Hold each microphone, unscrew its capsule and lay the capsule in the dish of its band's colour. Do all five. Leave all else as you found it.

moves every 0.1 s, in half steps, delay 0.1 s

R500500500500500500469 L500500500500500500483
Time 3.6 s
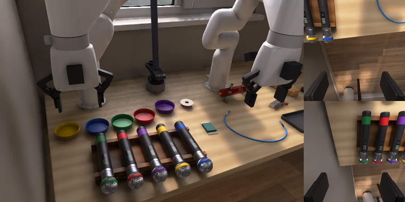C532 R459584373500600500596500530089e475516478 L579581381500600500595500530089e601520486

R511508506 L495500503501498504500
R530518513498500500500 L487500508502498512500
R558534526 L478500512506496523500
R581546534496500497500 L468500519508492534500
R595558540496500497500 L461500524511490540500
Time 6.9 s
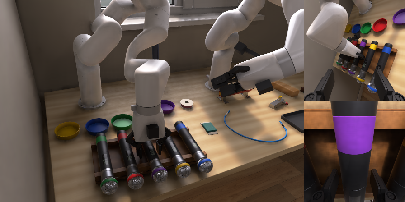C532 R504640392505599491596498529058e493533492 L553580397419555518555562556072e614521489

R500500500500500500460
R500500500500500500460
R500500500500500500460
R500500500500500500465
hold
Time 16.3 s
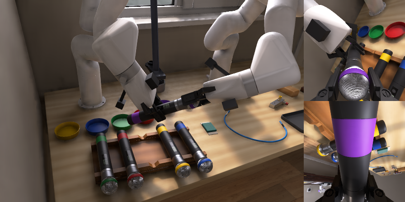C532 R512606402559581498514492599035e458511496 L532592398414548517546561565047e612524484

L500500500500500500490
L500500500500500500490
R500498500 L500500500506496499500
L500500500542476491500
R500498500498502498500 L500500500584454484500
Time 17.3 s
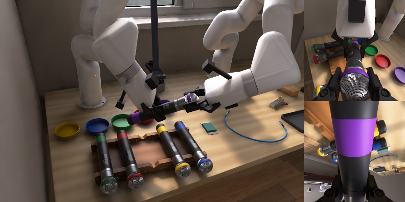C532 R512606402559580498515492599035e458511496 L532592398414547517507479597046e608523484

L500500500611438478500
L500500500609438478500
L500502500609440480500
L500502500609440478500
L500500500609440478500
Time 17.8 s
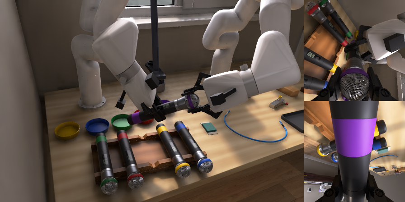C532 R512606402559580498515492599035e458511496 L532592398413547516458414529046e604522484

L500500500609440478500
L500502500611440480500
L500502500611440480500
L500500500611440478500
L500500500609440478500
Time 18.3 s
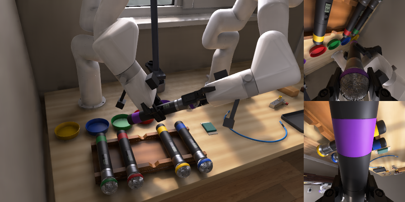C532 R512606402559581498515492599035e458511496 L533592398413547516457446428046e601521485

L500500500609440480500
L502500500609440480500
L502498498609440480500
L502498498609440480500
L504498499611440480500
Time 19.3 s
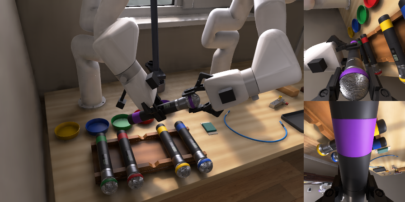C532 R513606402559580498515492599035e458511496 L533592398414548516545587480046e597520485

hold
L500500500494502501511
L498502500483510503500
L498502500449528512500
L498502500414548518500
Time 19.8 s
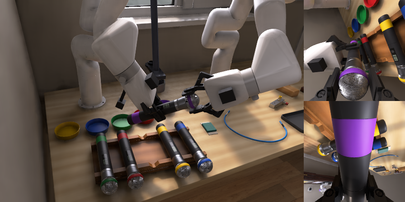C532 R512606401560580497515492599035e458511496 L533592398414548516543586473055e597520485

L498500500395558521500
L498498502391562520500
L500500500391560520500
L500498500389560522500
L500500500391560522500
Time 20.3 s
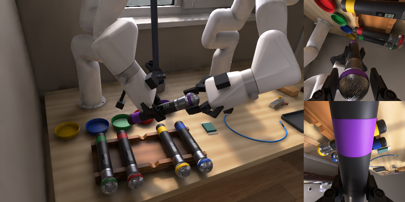C532 R512606402560580497515492599035e458511496 L533592398414548516497527404057e599521485

L500500500391560520500
L500500500389560520500
L500500502391560520500
L502502500391560520500
L500500500389562522500
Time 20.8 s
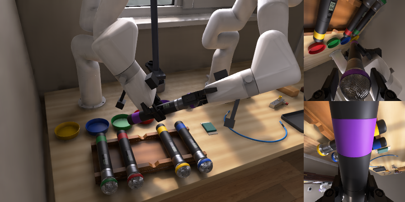C532 R512606402560580497515492599035e458511496 L533592398414548516453437438057e601521485

L500500500389562522500
L500500500393560521500
L500498500391560520500
L500500500391560522500
L500502500391560522500
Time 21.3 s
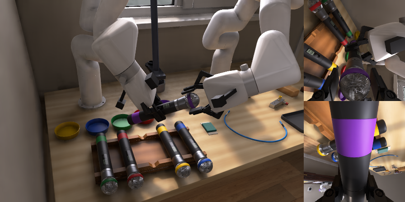C532 R512606402560580497515492599035e458511496 L533592398414548516462418543057e604522485

L500502500393560521500
L498498502391560520500
L502500500389560520500
L500500500391560522500
L500500500391562522500
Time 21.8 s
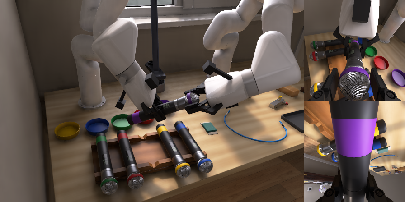C532 R512606402560580497515492599035e458511496 L533592398414548516514492599057e608522484

L500500500391562520500
L500498498395556519500
L498498500433536513500
L502502500473516506500
hold
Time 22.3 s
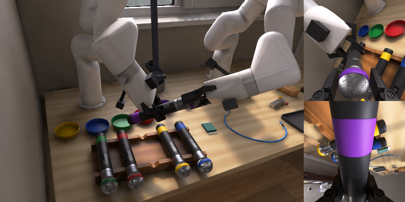C532 R512606402560580497515492599035e458511496 L533592398414548516547563562057e612524484

L500500500
hold
L500500500504498499460
L500500500508494499460
L500500500531482495460
L500500500569462487500
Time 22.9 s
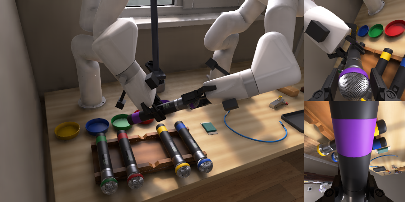C532 R512606402560580497515492599035e458511496 L533592398414548516546562563056e612524484

L500500500599446480460
L500500500609440478490
L500500500609440478490
L500500500609440480490
L500500500609440480500
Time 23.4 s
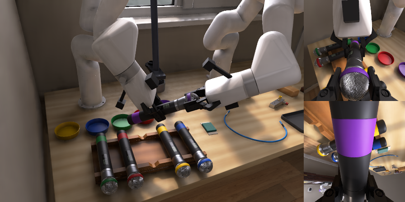C532 R512606402560580498515492599035e458511496 L533592398414548516512488599046e608523484

L500500500609440480500
L500500500609440480500
L500500500611440480500
L500500500609440480500
L500500500609440480500
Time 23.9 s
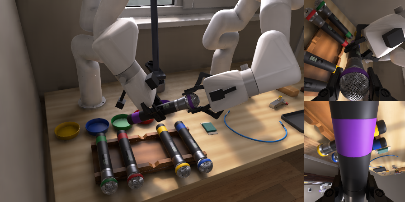C532 R512606402559581498515492599035e458511496 L533592398414548516461417539046e604522484

L500500500611438478500
L500500500611438480500
L500500498611438480500
L500500498609440480500
L500500498609440480500
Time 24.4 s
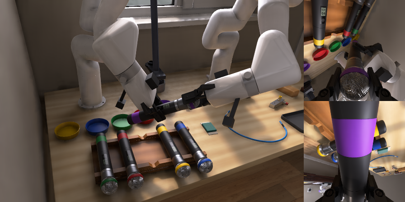C532 R512606402559581498515492599035e458511496 L533592398414548517454439435046e602521485

L502500500609438480500
L502500500609438480500
R500498500500500498500 L502500498609438478500
L502500498609438478500
L504500499609438478500
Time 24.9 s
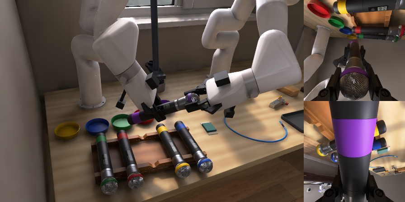C532 R513606402559581498514492599035e458511496 L533592398414548517498530405046e599521485

L504498499609438478500
L504500499609438478500
L504498499588452482500
R496498499 L504500499544476491500
hold
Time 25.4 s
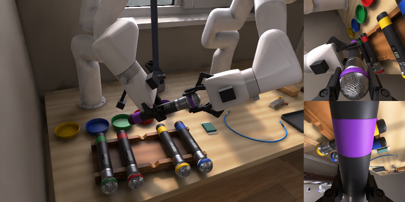C532 R513606402560580498514492599035e457511496 L533592398414548517543587476046e597520485

hold
L504500499500500500500
L502500498500500500511
L500502500494502501500
L498502500484508501500
L498502502448528509500
L496500501414548516500
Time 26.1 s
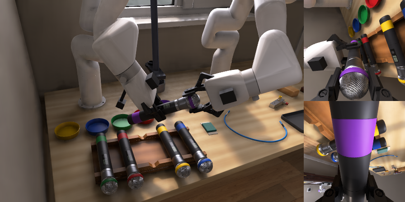C532 R512606402560580498515492599035e457511496 L533592397414548516544587478051e597520485

L498502502395558521500
L500500500391560520500
L502500500389560520500
L498498502389562520500
L500500500391560520500
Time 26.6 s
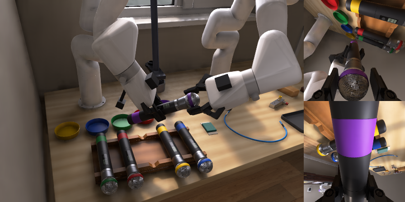C532 R512606402560580498515492599035e457511496 L533592398414548516503536407057e599521485

L500500500391560522500
L500500500391560522500
L498500502391562520500
L500500500391560520500
L500500498391560522500
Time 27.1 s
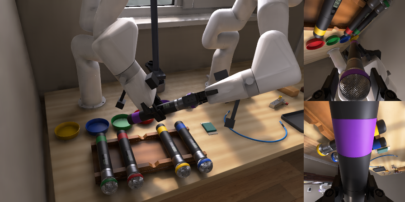C532 R512606402560580498515492599035e457511496 L533592398414548517456444430057e601521485

L502500498389560522500
L500500500391560520500
L500498500391560520500
L500500502391560520500
L500500500389560522500
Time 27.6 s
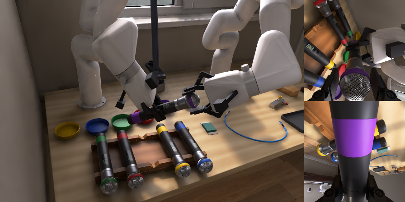C532 R512606402560580498515492599035e457511496 L533592398414548516459415532057e604522484

L500500500389562522500
L500502500391562520500
L500500500391560520500
L500500500391560522500
L500500502391560522500
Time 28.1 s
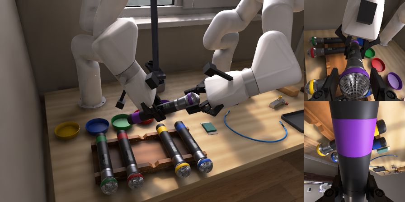C532 R512606402560580498515492599035e457511496 L533592397414548516509483598057e608523484

L500500500391560520500
L500500500399556520500
L500500500435536513500
L502500498473514506500
L498498502
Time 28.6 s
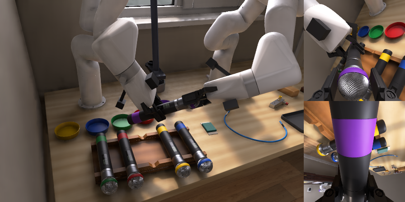C532 R512606402560580498515492599035e457511496 L533592397413547516546562563057e612524484

hold
hold
L500500498506498499460
L500500500517492497460
L500500500550472490460
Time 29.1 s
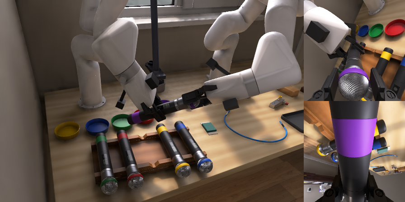C532 R512606402560580498515492599035e457511496 L533592398414547516546563562057e612524484

L500500502586452484460
L500500500605442479490
L500500500609440478490
L500500500611440478490
L500500500611440480500
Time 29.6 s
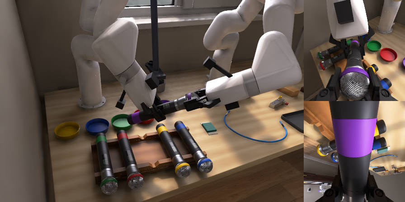C532 R512606402560580498515492599035e457511496 L533592398414548516518499598046e609523484

L500500500609440480500
L498500500609440478500
L500500500609440478500
L500500500609438478500
L500500500609438478500
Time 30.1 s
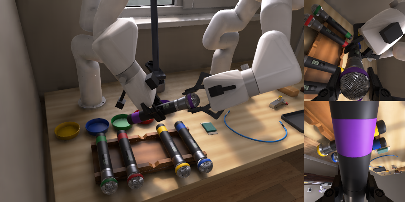C532 R512606402559580498515491599035e458511496 L533592398414548517466420550046e605522484

L500500500611438478500
L500502498609440480500
L500502498609440480500
L500500498609440480500
L500500500609438478500
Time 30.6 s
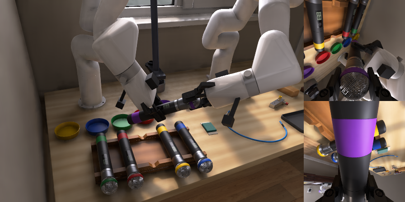C532 R512606402559581498515492599035e458511496 L533592398414547517452432445046e602521484

L500500500609438478500
L500502500609438478500
L502502498609438478500
L502500498609440478500
L504500499609440478500
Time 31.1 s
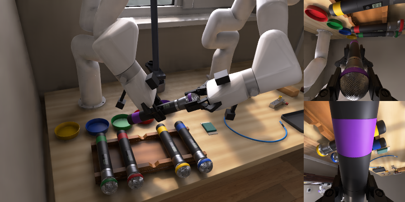C532 R513606402559581498514492599035e458511496 L533592398414548517493521402046e599521485

L504500499609440480500
L504500499609438478500
L504500499601444478500
L504498499567462487500
L504500499527484494500
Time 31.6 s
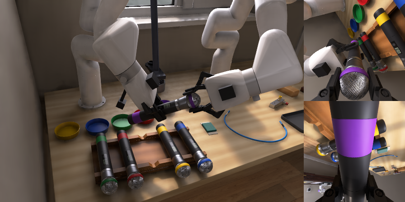C532 R513606402560580498514492599035e457511496 L533591397414548517541586469046e597520485

hold
hold
L500502500494504501511
L498502500483510503500
L498502502448528509500
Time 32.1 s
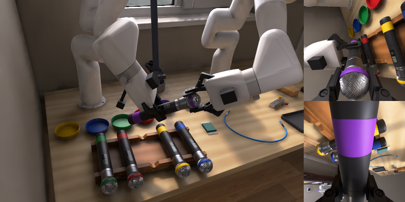C532 R513606402560580498514492599035e457511496 L533591397414547516545588482046e597521485

L498500502412548516500
R500500500 L496500501393558521500
L498500500391560522500
L502500500391560520500
L500498502391560520500
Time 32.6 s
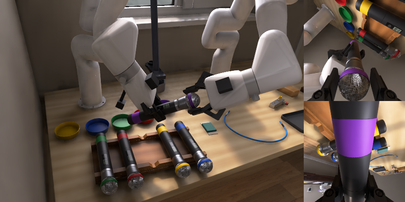C532 R512606402560580498515492599035e457511496 L533592397413547516514553417058e599521485

L500498500389560520500
L500502500389560522500
L500500500389562522500
L500500500391562520500
L500498498391560520500
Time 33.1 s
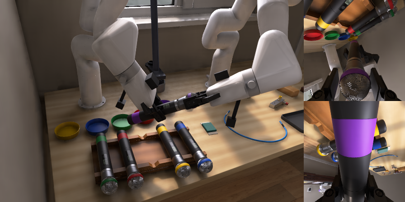C532 R512606402560580498515492599035e457511496 L533592398413547516462460416058e601521485

L500500500391560520500
L500502500391560520500
L500500500391560522500
L500500500391560522500
L502500500391560520500
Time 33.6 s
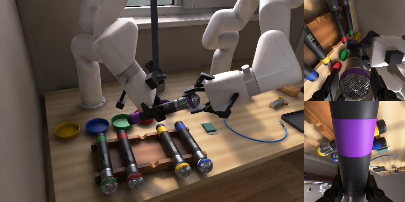C532 R512606402560580498515492599035e457511496 L533592398414548516454412511058e604521485

L498500502389562520500
L500500500391560522500
L500500500391560522500
L500500500391560520500
L498500502391560520500
